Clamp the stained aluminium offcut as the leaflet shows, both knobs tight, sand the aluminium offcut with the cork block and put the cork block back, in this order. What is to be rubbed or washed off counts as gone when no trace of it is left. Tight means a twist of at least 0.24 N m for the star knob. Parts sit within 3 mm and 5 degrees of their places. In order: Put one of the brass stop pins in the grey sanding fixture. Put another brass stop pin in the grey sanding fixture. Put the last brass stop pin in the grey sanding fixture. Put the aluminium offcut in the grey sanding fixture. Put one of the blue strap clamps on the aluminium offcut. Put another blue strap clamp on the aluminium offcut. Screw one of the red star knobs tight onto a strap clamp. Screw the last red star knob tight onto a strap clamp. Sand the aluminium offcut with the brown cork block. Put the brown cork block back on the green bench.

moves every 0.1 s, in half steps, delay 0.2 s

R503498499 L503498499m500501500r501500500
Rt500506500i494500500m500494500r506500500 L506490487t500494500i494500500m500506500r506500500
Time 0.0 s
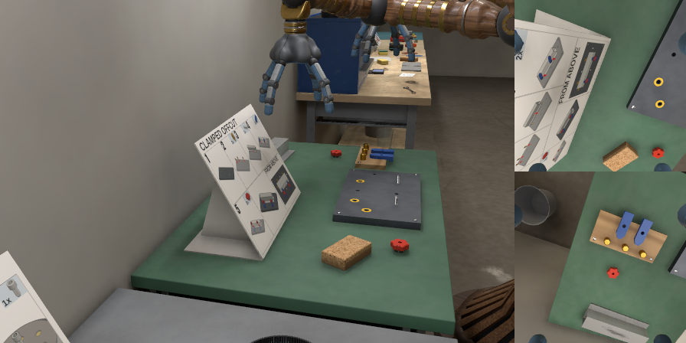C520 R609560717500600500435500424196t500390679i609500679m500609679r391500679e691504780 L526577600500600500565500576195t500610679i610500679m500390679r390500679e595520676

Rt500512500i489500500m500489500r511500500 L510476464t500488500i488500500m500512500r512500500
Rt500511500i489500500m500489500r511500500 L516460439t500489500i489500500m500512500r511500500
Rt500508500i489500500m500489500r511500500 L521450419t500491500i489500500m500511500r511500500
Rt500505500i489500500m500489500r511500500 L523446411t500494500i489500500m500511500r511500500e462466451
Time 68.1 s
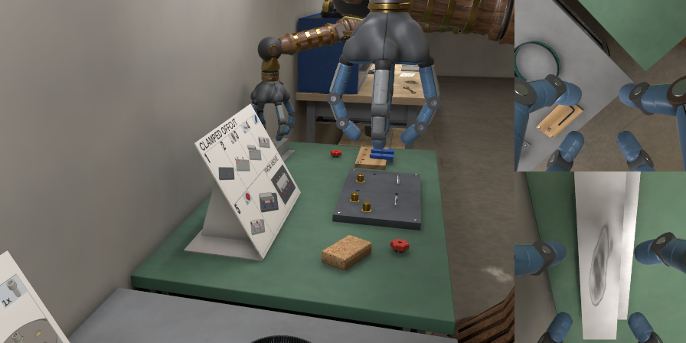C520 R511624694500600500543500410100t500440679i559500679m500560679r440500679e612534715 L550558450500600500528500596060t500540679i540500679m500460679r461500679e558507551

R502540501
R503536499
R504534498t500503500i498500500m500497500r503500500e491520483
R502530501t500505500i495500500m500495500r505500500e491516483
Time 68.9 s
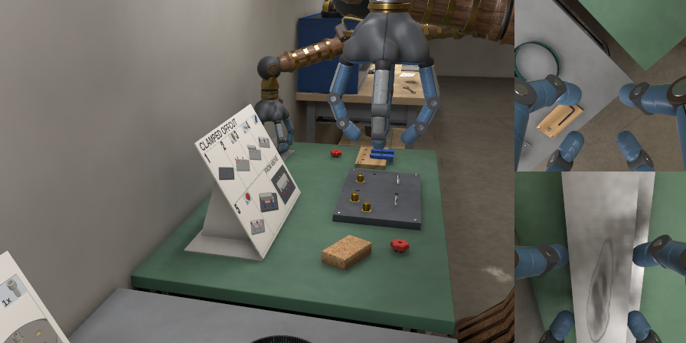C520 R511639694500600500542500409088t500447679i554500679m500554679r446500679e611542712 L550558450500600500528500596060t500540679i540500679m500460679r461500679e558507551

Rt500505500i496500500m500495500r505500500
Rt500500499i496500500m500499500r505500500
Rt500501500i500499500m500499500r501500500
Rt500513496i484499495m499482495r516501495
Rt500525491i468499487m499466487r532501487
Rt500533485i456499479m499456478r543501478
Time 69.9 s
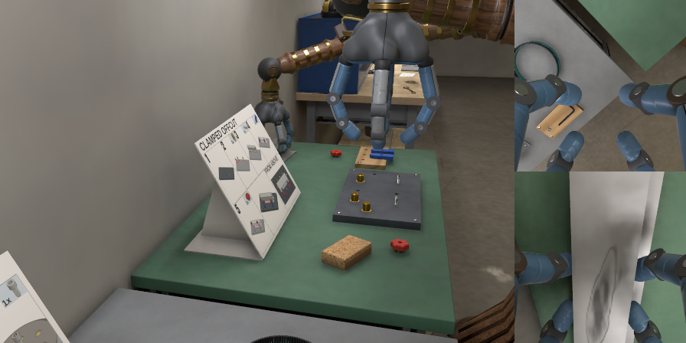C520 R511639694500600500542500409065t500457677i542510676m508541676r462491675e611542712 L550558450500600500528500596060t500540679i540500679m500460679r461500679e558507551

R503490499i465480482r530517485
Ri465479482m486467483r530519485
R502492501i465477482r531520485
Ri465476481m485467483r531521484
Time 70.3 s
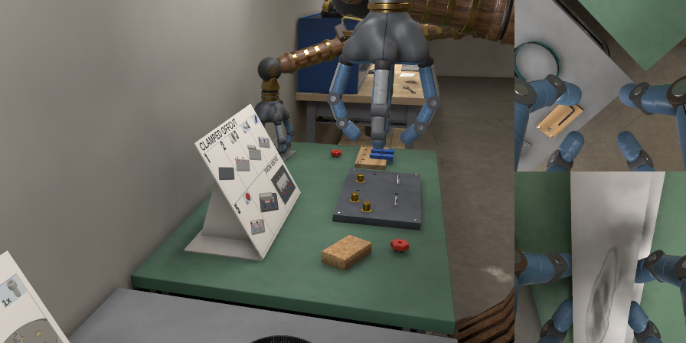C520 R511639694500600500542500409065t500457677i542509676m507541676r461492675e611542712 L550558450500600500528500596060t500540679i540500679m500460679r461500679e558507551

Ri465474481m484467483r531522484
R504488498
R507470497i465472481m482467483r531524483
R512456491499498502500t501526488i465471480r531525483
R525450478t501526488i465470480m481467483r531526482
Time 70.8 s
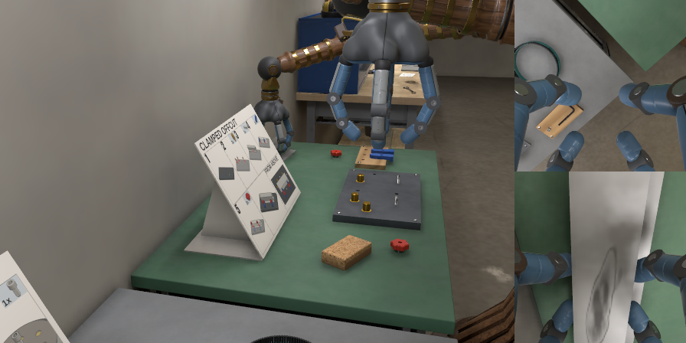C520 R511635693500600500542500409065t500457677i542509676m507541676r461492675e612541713 L550558450500600500528500596060t500540679i540500679m500460679r461500679e558507551

R538458460t501526488m480467483r532527482e507476516
R552468440t501526488r532528482e507478516
R562476425498498499500t501526488m479466482r532529482e511486516
R566478421498496499500e509492512
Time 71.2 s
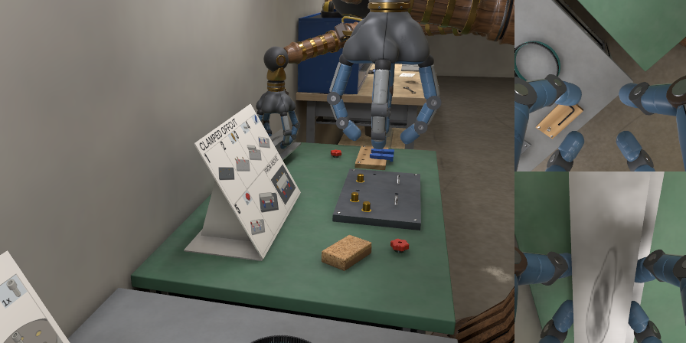C520 R520628683499600500543501410065t500457677i542509676m507541676r461492675e616535719 L550558450500600500528500596060t500540679i540500679m500460679r461500679e558507551

R569480420t501526488m478466482e505494508
R569482420499498497500e504492505
R567482419t501526488i466470481m476466482e498492499
R568482417498498499500e494494494
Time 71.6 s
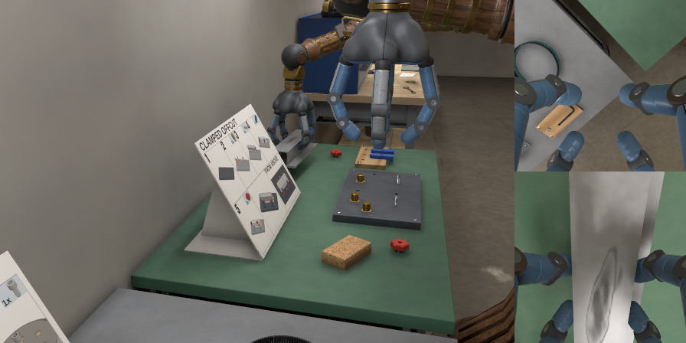C520 R532625667499600501545501410065t500457677i542509676m507541676r461492675e619532723 L550558450500600500528500596060t500540679i540500679m500460679r461500679e558507551

R568482417t501526488m475466481r532529481e494492494
R568482417497498498500e488492488
R567482419t501526488
R567480419499496497500t501526488m474465480
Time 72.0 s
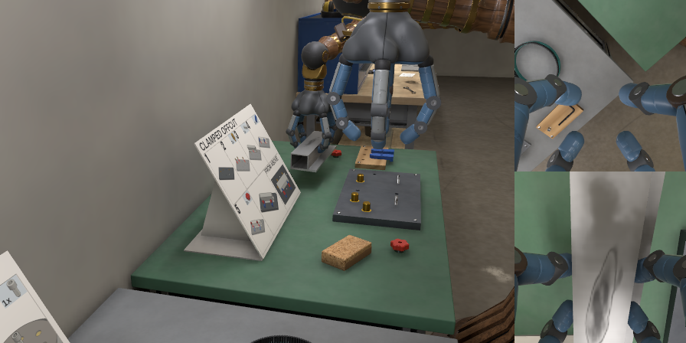C520 R547623650499600501545501411065t500457677i542509676m506541676r461492675e619529723 L550558450500600500528500596060t500540679i540500679m500460679r461500679e558507551

R567482419t501526488e478498475
R569486420498498499500t501526488m473465480e479502476
R569488420498498499500t502526488e477504472
R569490420t502526488i467469481e472506465
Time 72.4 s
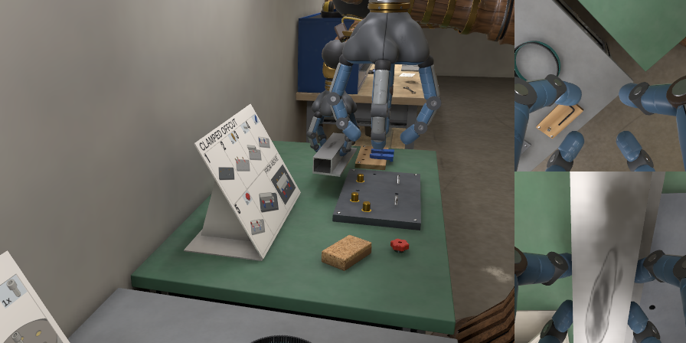C520 R561620632499600501547501412065t500457677i542509676m506541676r461492675e615528719 L550558450500600500528500596060t500540679i540500679m500460679r461500679e558507551

R567492419498498499500t502526488e470504461
R567496419498498499500t502526488e469506458
R563498426t502526488e470510456
R550500444499498497500t502526488e477512465
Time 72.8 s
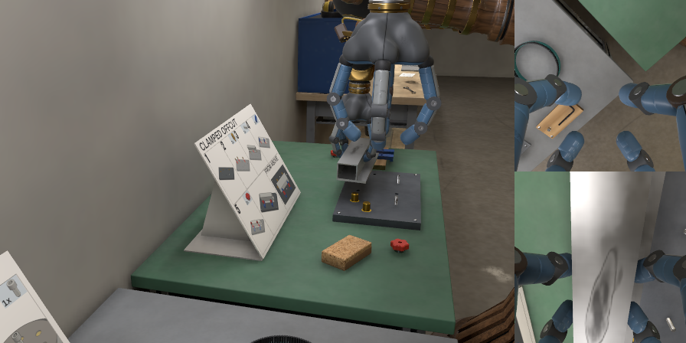C520 R575619614499600501548501412065t500457677i542509676m506541676r461492675e609529710 L550558450500600500528500596060t500540679i540500679m500460679r461500679e558507551

R535500465t502526488e485512475
R516496484498498499500t502526488i466469481e495508490
R507494497t502526488e500502500
Rt502526488e500500500
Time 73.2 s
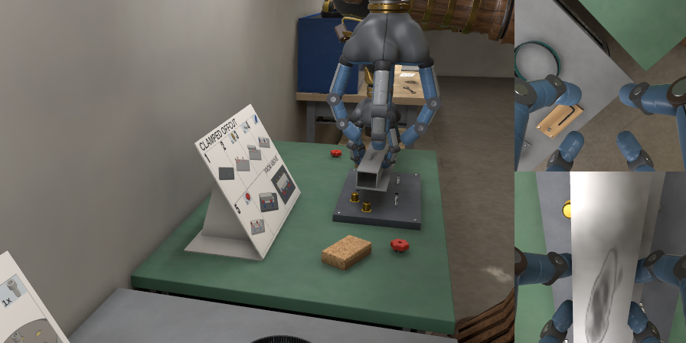C520 R583620605500600501549501413065t500457677i542509676m506541676r461492675e605531704 L550558449500600500528500596060t500540679i540500679m500460679r461500679e558506551

Rt502526488
Rt502526488
Rt502526487
Rt502526487
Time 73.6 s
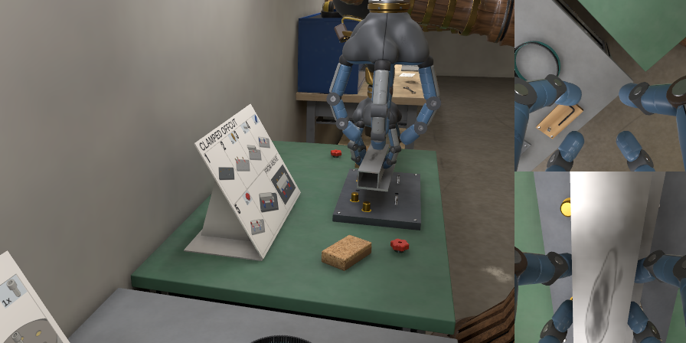C520 R583620605500600500549500413065t500457677i542509676m506541676r461492675e605530705 L550558450500600500528500596060t500540679i540500679m500460679r461500679e558507551

R503498502t502526488
R503500502t502526488
R503500502t502526488
Rt502526488i466469480
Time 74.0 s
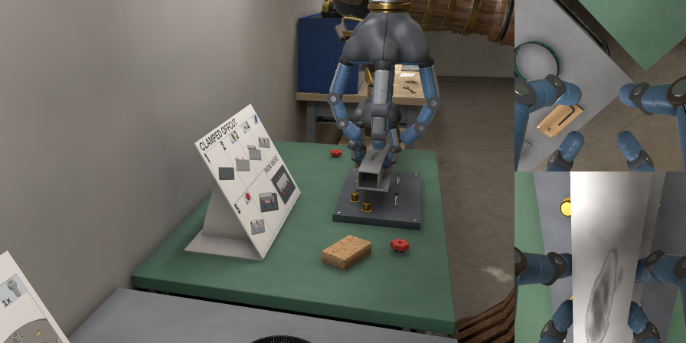C520 R583621605500600500549500413065t500457677i542510676m506541676r461492675e605531705 L550558450500600500528500596060t500540679i540500679m500460679r461500679e558507551

Rt502526488r532529482
Rt502526488
R502500504t502526488i465469480
R501518505500494500500t502526488
R502530508500492500500t502526488
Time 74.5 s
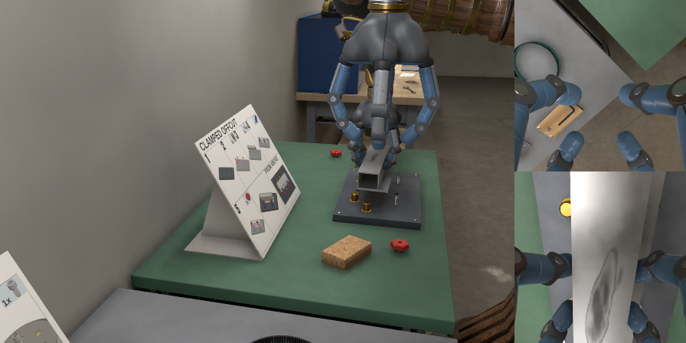C520 R583622605500600500550500413065t500457677i542510676m506541676r461492676e605531705 L550558449500600500528500596060t500540679i540500679m500460679r461500679e558507551

R503530507500494500500t502526488
R502524504499496502500t502526488
R502522501t502526488e501512498
R503522502t502526488e500512496
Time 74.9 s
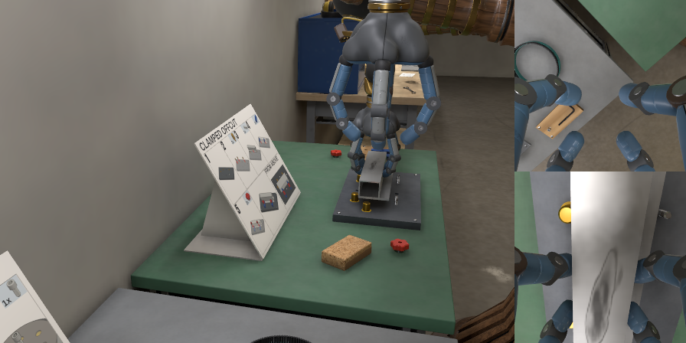C520 R583629606499600500554500416065t500457677i542510676m506541676r461492676e605536705 L550558450500600500528500596060t500540679i540500679m500460679r461500679e558507551

R502520501t502526488e500516496
R503516499498500499500t502526488e500516496
R498506499t502526488e499506497
R497498498t502526488
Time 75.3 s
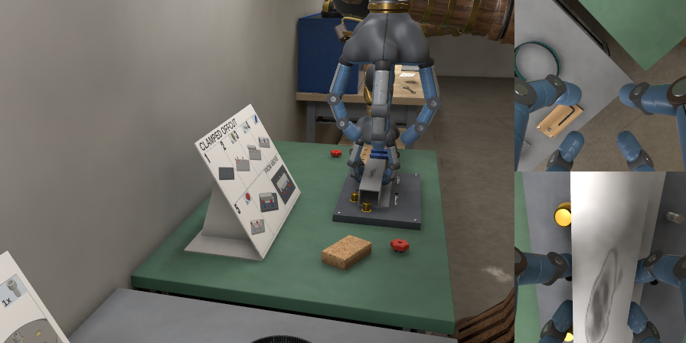C520 R583634606500600500554500416065t500457677i542510676m506541676r461492676e605538704 L550558449500600500528500596060t500540679i540500679m500460679r461500679e558507551

R497496498t502526487
R497496498t502526487
Rt502526488
Rt502526488
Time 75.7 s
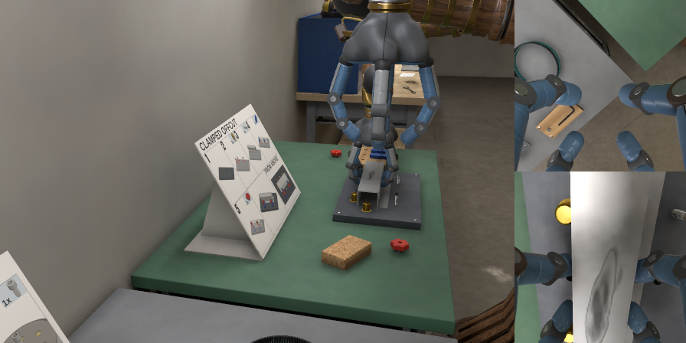C520 R581634605500600499554499416065t500457677i542510676m506541676r461492675e605539704 L550558450500600500528500596060t500540679i540500679m500460679r461500679e558507551

R500496500502500501500t502526488
Rt502526488
R500498500t501516493i474485488m488474488r524514489
Rt500503499i496496499m497496499r504503499
R500496500t500499500i501500500m500501500r499500500
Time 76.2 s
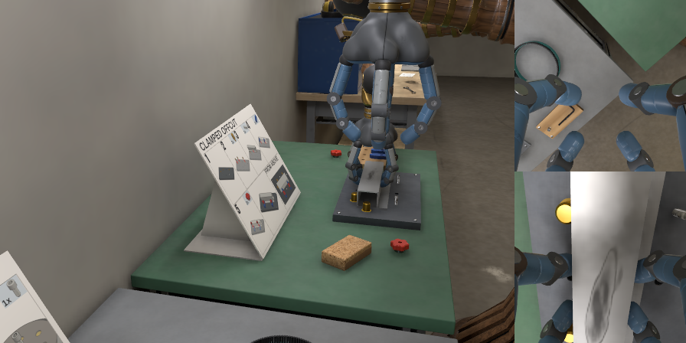C520 R581634605500600499554500416065t500457677i542510676m507541676r461492675e605539704 L550558450500600500528500596060t500540679i540500679m500460679r461500679e558507551

Rt500499500i501500500m499502500r498501500
Rt500498500i501499500m498502500r498501500
Rt500498500i501498500m498502500r497501500
R503490502t500491501i508496501m496509501r488504502
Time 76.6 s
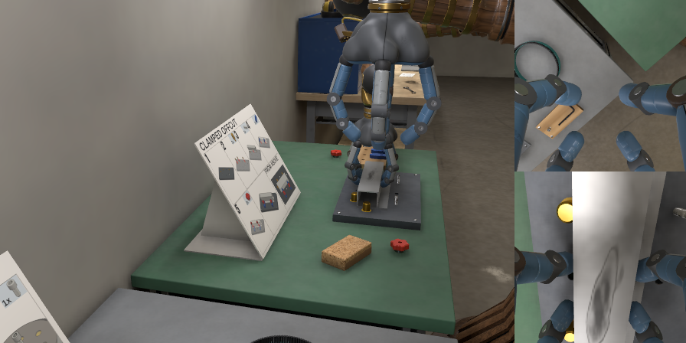C520 R581634605500600500554500416071t500454677i545511677m508545677r459491676e605538703 L550558449500600500528500596060t500540679i540500679m500460679r461500679e558507551

R503470502t500487501i515492501m495516501r483506502
R504452505t500502502i504490502m493505502r501508503
R507444516t500510501i503493502m495503502r509505502
R513450536i502497501m497502501r511503501e519464535
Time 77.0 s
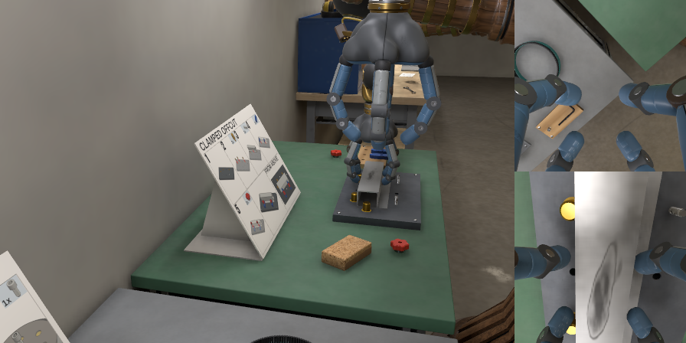C520 R581627606499600500554500416088t500448679i555502678m501555678r449499679e605535704 L550558449500600500528500596060t500540679i540500679m500460679r461500679e558507551

R524464561500502500500t500511500i503499500r506501500e536470557
R530478581t500505500m500502500r506500500e552480573
R535490593t500505500e564488580
R536496599501502498500t500505498i488500498m500488498r510500497e571490580
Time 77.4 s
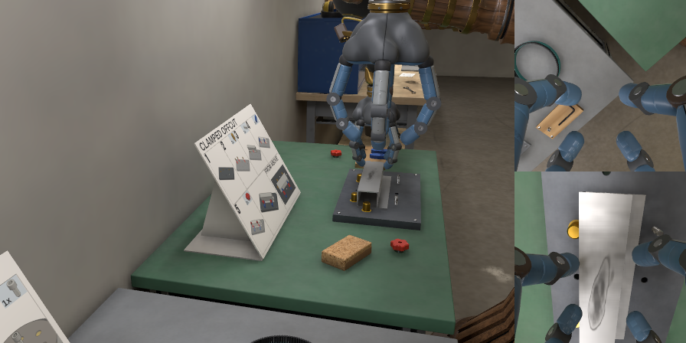C520 R585620617499600500553500415078t500460679i557500679m500557679r458500679e613529716 L550558449500600500528500596060t500540679i540500679m500460679r461500679e558507551

R537496597t500501500i499500500m500499500r502500500e574486575
R535498596501502498500i496500500m500495500e581486575
R534498598501504498500t500499501i494500501m500493501r497500501e586486570
R536498599i489500500m500489500e592482567
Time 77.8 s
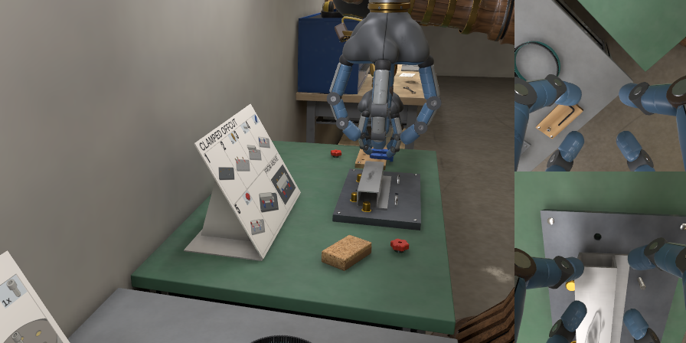C520 R593620638499600500552500415071t500462679i553500678m500553679r464500679e630526733 L550558450500600500528500596060t500540679i540500679m500460679r461500679e558507551

R537500597500502500500i489500500m500488500e597486561
R534504598t500506498i493500498m500493498r508500497e596486551
R534510598501502498500t500516493i481500492m500481492r522500490e596488546
R535518593501502498500t500499500i498500500m500497500r499500500e595494541
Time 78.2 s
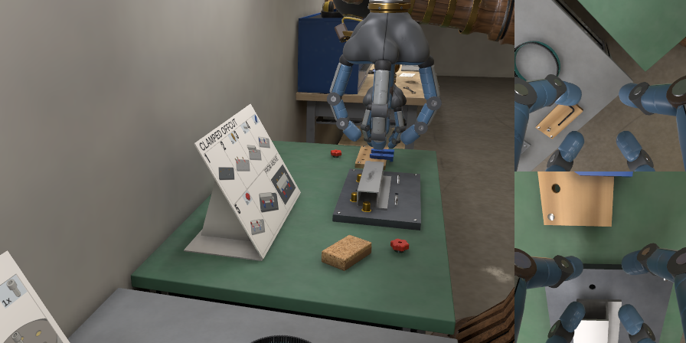C520 R601620660499600499551500414057t500464679i541500678m500540679r464500678e652522747 L550558450500600500528500596060t500540679i540500679m500460679r461500679e558507551

R534526591i501500502e592498534
R530530581502502501500i506500504e579502524
R523526563i502500502r494500502
R517518538501502498500
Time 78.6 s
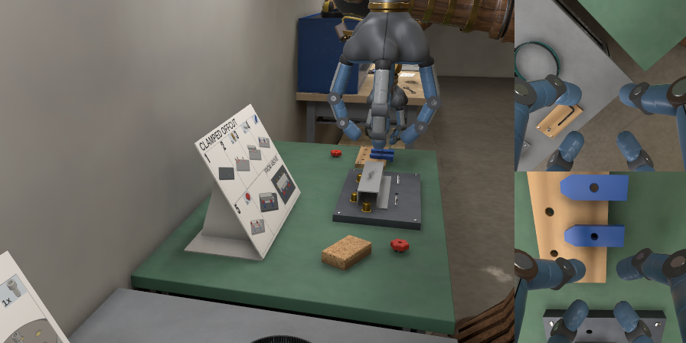C520 R608625680500600499550500413054t500463678i537500678m500536678r465500678e673521754 L550558450500600500528500596060t500540679i540500679m500460679r461500679e558507551

R509506517
hold
R501498498502500501500
hold
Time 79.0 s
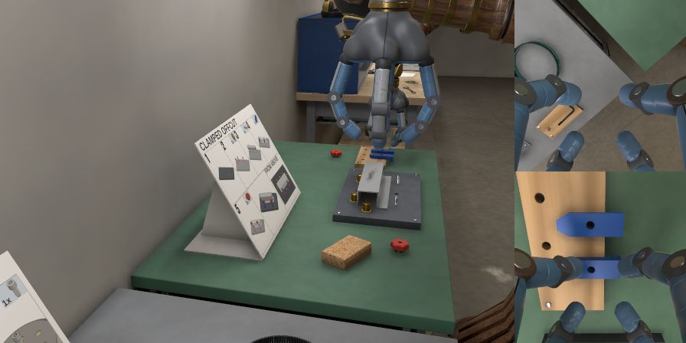C520 R610628685500600499549499413055t500463679i538500679m500537678r462500678e678522756 L550558450500600500528500596060t500540679i540500679m500460679r461500679e558507551

hold
hold
hold
R499498497
hold
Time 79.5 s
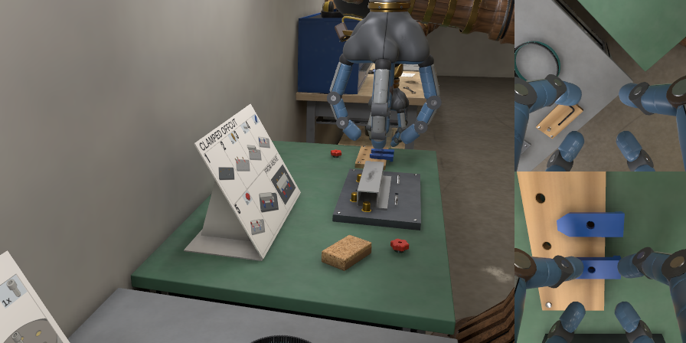C520 R610628685500600500549500413055t500463679i538500679m500537678r462500678e678522756 L550558450500600500528500596060t500540679i540500679m500460679r461500679e558507551

hold
R501500498
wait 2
R503514499
R503532499
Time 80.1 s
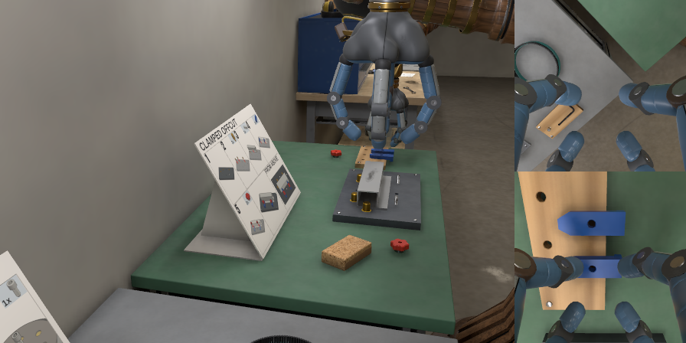C520 R609628684500600500549500413055t500463679i538500679m500537678r462500678e677522755 L550558450500600500528500596060t500540679i540500679m500460679r461500679e558507551

R504540498
R503538499t500501500i498500500m500499500r501500500
R504534498t500504500i495500500m500496500r504500500
R503530499i495500500
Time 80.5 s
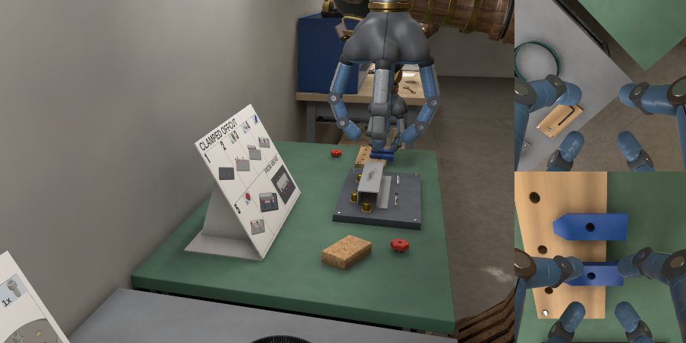C520 R610636684500600500549500413055t500463679i538500679m500537678r462500678e676528755 L550558450500600500528500596060t500540679i540500679m500460679r461500679e558507551

R501520498t500504500i495500500m500496500r504500500
Rt500504500i495500500m500496500r504500500
Rt500502500i495500500m500496500r504500500
Rt500499500i499500499m500496500r504500500
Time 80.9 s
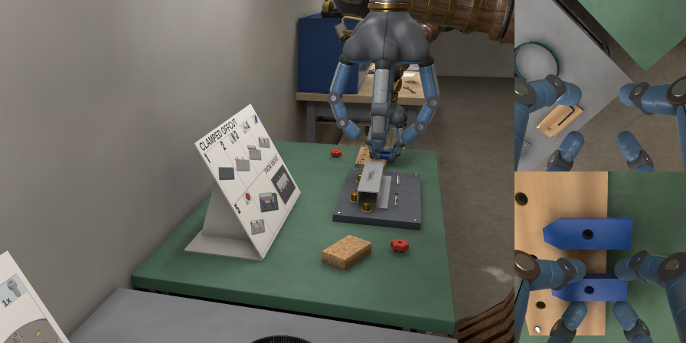C520 R610640684500600500549500413046t500467679i533500679m500533678r467500678e676531755 L550558450500600500528500596060t500540679i540500679m500460679r461500679e558507551

Rt500502499i496500498m501497499r502500499
Rt500507497i489501495m501492496r508500496
Rt500512495i483501492m501486493r514500493
Rt500512495i482501492m501484492r515499493
R502496501i485503493r514497493
R503480499i487505494m504486493r514495493
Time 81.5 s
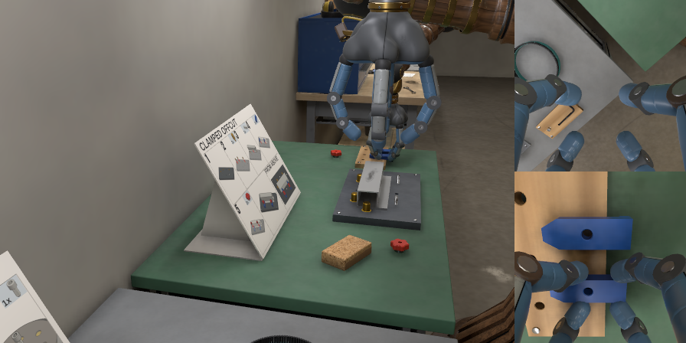C520 R610641684500600500549500413039t500471678i527498677m498529678r471502677e676531755 L550558450500600500528500596060t500540679i540500679m500460679r461500679e558507551

R502462497
R500454484r514494494e487468499
R497454470i488506495m505487494
R494456448
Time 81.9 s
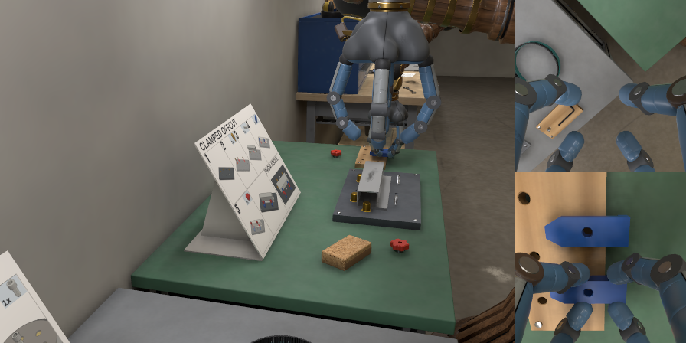C520 R610634683500600500549500413037t500471678i526497677m497528677r471502677e676527755 L550558450500600500528500596060t500540679i540500679m500460679r461500679e558507551

R491456427i488507495r514493494
R491460410
R491464403i488508494r514492493
R490464401e401502459
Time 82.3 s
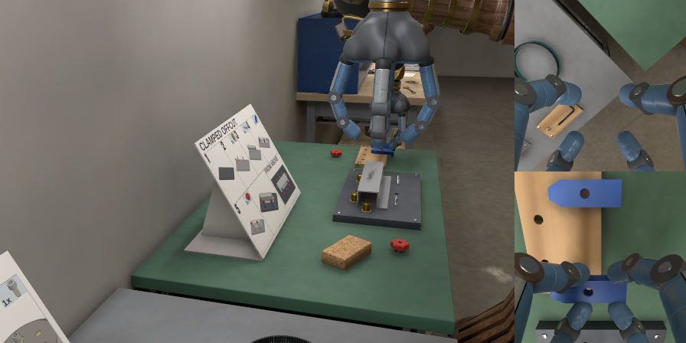C520 R608625669500600500549500413037t500471678i526497677m497528677r471502677e663525752 L550558450500600500528500596060t500540679i540500679m500460679r461500679e558507551

R490464401e401498452
R492468402i488509494m507487494r514491493e404502447
R490472401e405506440
R491478399e404506431
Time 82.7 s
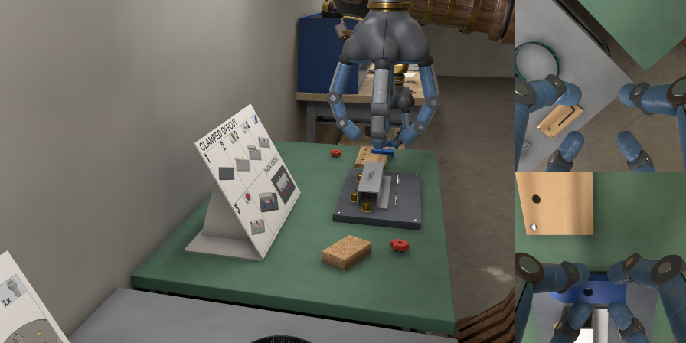C520 R605619650500600500549500413037t500471678i526498677m497528677r471502677e642525741 L550558450500600500528500596060t500540679i540500679m500460679r461500679e558507551

R489486398
R489494398
R491502399i488510494m508487494r514490493
R491510399e424520412
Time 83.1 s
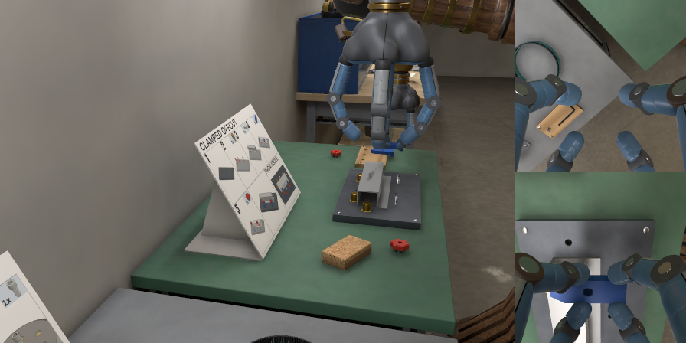C520 R602615625500600501549500413037t500471678i526498677m497528677r471502677e621527725 L550558450500600500528500596060t500540679i540500679m500460679r461500679e558507551

R491514399e431520409
R491516399499498502500e439528407
R492518402t499510495i488511494r514489493e446526407
R493522403e454528407
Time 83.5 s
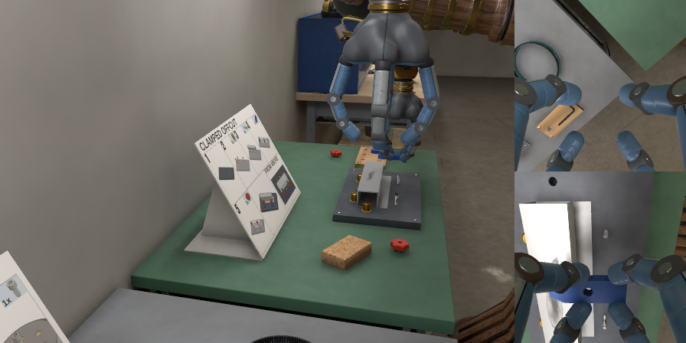C520 R599618605500600501549500413038t500471678i526498677m497528677r471502677e605532704 L550558449500600500528500596060t500540679i540500679m500460679r461500679e558507551

R491518403t499510495m509486493e460522408
R492514420497500501500e472516427
R496510444
R499504471
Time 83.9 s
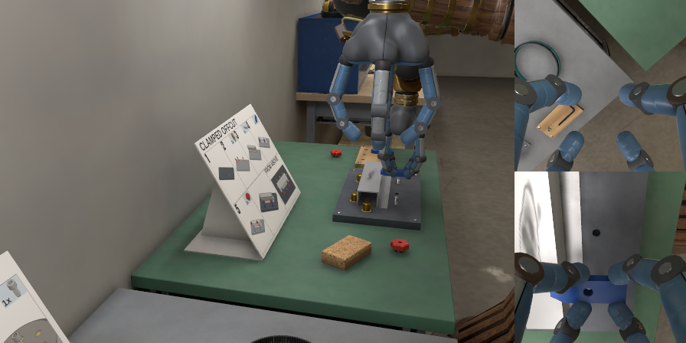C520 R597623583501600501550501413038t500471678i526498677m497528677r471501677e595536684 L550558449500600500528500596060t500540679i540500679m500460679r461500679e558507551

hold
Rt499509495m510486493
hold
R502498501
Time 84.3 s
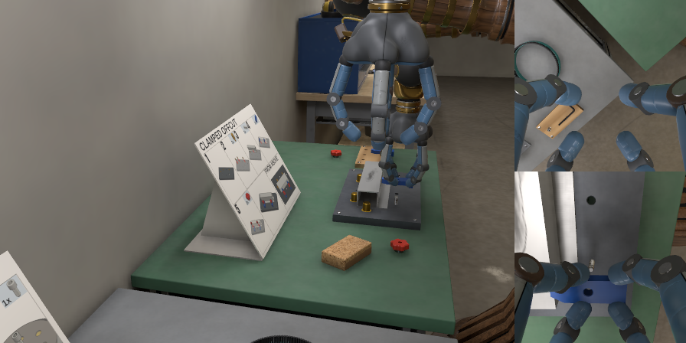C520 R596624578500600500550500413038t500471678i526498677m497528677r471501677e594537680 L550558450500600500528500596060t500540679i540500679m500460679r461500679e558507551

hold
R502504501
R503522502t499510496m511486493
R503534502500498500500
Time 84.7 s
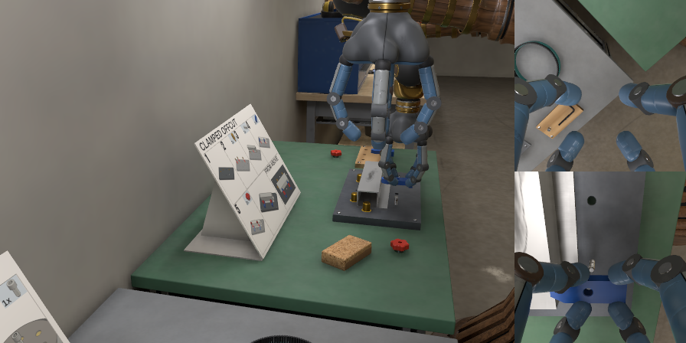C520 R596624578500600500550500413038t500471677i526498677m497528677r471501677e594538681 L550558449500600500528500596060t500540679i540500679m500460679r461500679e558507551

R503534502
R503526502
R504520500
R502518501t499510495m512486493
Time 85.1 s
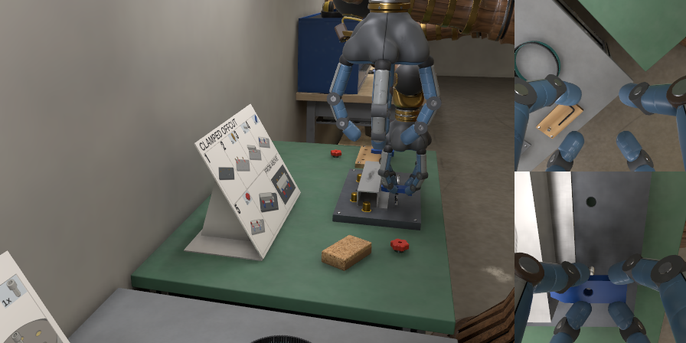C520 R596631578501600500550500414038t500471678i527498678m498528677r471502677e595543680 L550558450500600500528500596060t500540679i540500679m500460679r461500679e558507551

R502518501
R503516502t499510495e501508498
R503516502t499510495m511486493e499502497
R502514501t499510495e501508498
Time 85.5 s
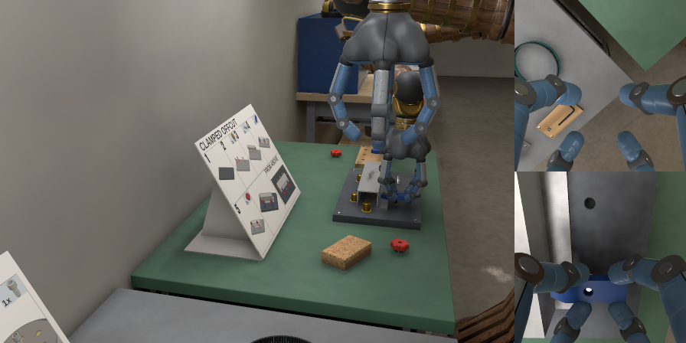C520 R596636578501600500550500414038t500471678i527498678m498528677r471502677e595545680 L550558450500600500528500596060t500540679i540500679m500460679r461500679e558507551

R502506501t499510495e502506501
Rt499510495
Rt499510495
Rt499509495
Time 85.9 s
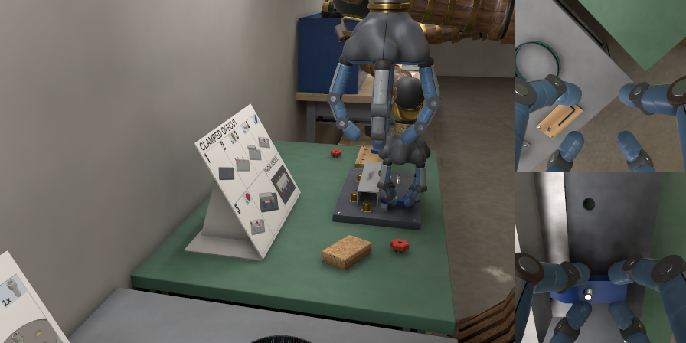C520 R596638578500600500550500414037t500472677i527498678m498528677r471502677e595545679 L550558450500600500528500596060t500540679i540500679m500460679r461500679e558507551

R503500502t499506497i492504496m504491496r509496496
Rt500501500i499501500m501498500r502499500
R504498500t500499500i501500500m500501500r499500500
R504498500t500499500i502501500m501502500r499499500
R504490500t500498500i502501500m501502500r498499500
R504468500t500498500i503501500m501503500r498499500
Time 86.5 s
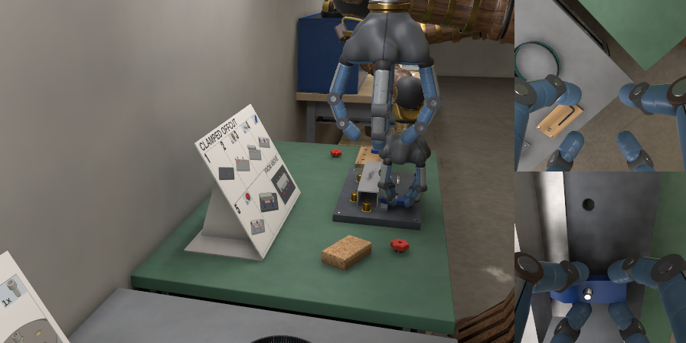C520 R596638578500600500550500414041t500470678i528497678m497530678r470503678e595545679 L550558450500600500528500596060t500540679i540500679m500460679r461500679e558507551

R503448502t500494500i508502500m502506500r494498500
R504438509
R505440526t500496501i506502501m501504501r496499501e503462525
R507452554m501502501r498499501e515466553
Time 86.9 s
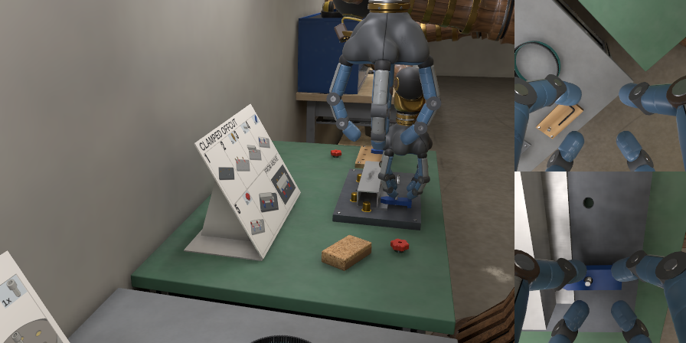C520 R597627579500600500550500414053t500464678i536499678m499536678r464501678e595541681 L550558449500600500528500596060t500540679i540500679m500460679r461500679e558507551

R511468579e528476578
R516480598t500499500m501501500e540478592
R518486606
R517490608
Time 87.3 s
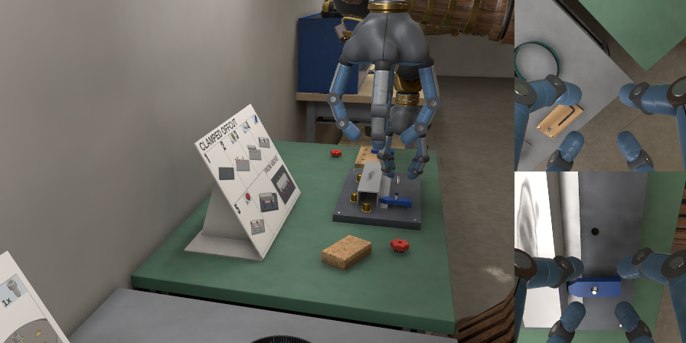C520 R599620597500600500550500414055t500462679i537500679m500537679r463500679e601534697 L550558450500600500528500596060t500540679i540500679m500460679r461500679e558507551

R515492607
R515492607e571480594
R518494606e576472590
R518496606
